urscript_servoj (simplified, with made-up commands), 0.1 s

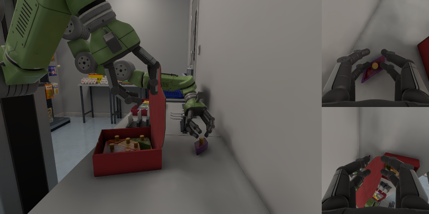R joints 16 -12 79 67 93 -151 -142, 540 -210 1029, 37 38 -85, -80 -33 -50, 24, tips 18 -20 146, 18 20 147, -18 20 147, -18 -20 146. L joints 5 22 44 18 74 -86 34, 690 75 837, 31 -69 -66, -91 -41 0, 25, tips 18 20 147, 18 -20 147, -18 -20 147, -18 20 147. Torso joints 669. Base. Camera 654 -579 1083, -19 96 -23, 98 20 1
right: servoj([0.2851, -0.2108, 1.3804, 1.1661, 1.6201, -2.6267, -2.4812])
right: rq_move(207)
right: set_thumb([0.018, -0.020, 0.146])
right: set_index([0.018, 0.020, 0.147])
right: set_middle([-0.018, 0.020, 0.147])
right: set_ring([-0.018, -0.020, 0.146])
left: servoj([0.0940, 0.3926, 0.7739, 0.3155, 1.2851, -1.5071, 0.5880])
left: rq_move(205)
left: set_thumb([0.018, 0.020, 0.147])
left: set_index([0.018, -0.020, 0.147])
left: set_middle([-0.018, -0.020, 0.147])
left: set_ring([-0.018, 0.020, 0.147])
set_torso([0.669])
set_base([0.000, 0.000, 0.0000])

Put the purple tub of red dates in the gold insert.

right: set_index([0.018, 0.020, 0.146])
right: set_middle([-0.018, 0.021, 0.147])
left: servoj([0.0936, 0.4123, 0.7230, 0.3108, 1.2811, -1.4741, 0.5479])
left: set_thumb([0.018, 0.021, 0.147])
set_base([0.000, 0.000, 0.0001])
